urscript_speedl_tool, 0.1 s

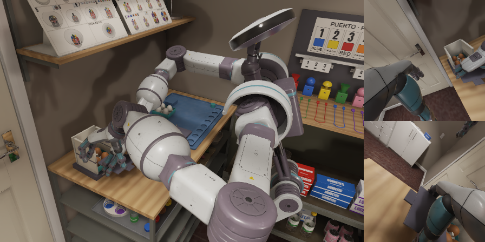R -254 854 1008, -18 98 9, -55 -3 -83, 119, tips 21 -15 151, 31 139 148, 5 127 155. L -240 627 760, -1 100 0, 96 1 -29, 119, tips 22 14 152, 30 -130 154, 6 -130 154. Base. Camera 931, 3 51 86, 100 -5 0

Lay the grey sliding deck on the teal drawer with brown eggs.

speedl(in_tool([-0.019, -0.001, 0.002, 0.00, 0.00, 0.00]), a=5) # right
rq_move(15) # right
set_thumb([0.000, 0.000, 0.000]) # right
set_index([0.000, 0.000, 0.000]) # right
set_middle([0.000, 0.000, 0.000]) # right
speedl(in_tool([0.000, 0.000, 0.000, 0.00, 0.00, 0.00]), a=5) # left
rq_move(0) # left
set_thumb([0.000, 0.000, 0.000]) # left
set_index([0.000, 0.000, 0.000]) # left
set_middle([0.000, 0.000, 0.000]) # left
set_base([0.000, 0.000, 0.00])
